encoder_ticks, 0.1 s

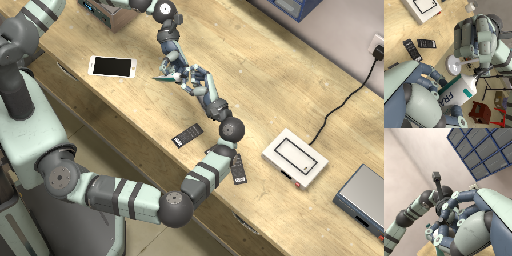R joints 111 54 56 88 -50 -53 27, 470 -124 320, -63 77 4, 77 62 18, 0, tips 14 29 90, 21 45 92, 5 38 53, -8 36 46. L joints 111 22 80 81 18 -56 35, 449 -101 280, -75 -66 0, -48 54 69, 19, tips 13 -17 91, 15 -58 91, 5 -38 53, -8 -36 46. Torso joints 616. Camera -31 -900 1794, 26 38 -89, 85 -52 3
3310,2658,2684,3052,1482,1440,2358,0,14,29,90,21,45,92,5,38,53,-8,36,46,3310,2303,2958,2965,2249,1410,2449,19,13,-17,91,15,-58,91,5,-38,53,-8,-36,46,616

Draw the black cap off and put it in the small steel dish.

3310,2658,2684,3053,1482,1439,2360,0,18,32,88,17,41,89,5,38,52,-8,36,46,3311,2303,2958,2965,2249,1411,2450,4,14,-22,89,16,-49,88,5,-38,53,-8,-36,47,616
